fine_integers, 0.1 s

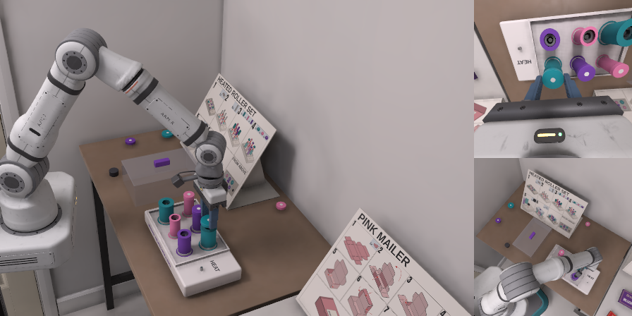R 540 -152 140, 0 0 -100, -26 97 0, 43. Base. Camera 349 -1252 1085, 19 81 -56, 98 -19 5
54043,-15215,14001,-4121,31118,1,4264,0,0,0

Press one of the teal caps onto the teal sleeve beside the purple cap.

54057,-15215,13427,-4120,31116,-1,3269,18,0,-2
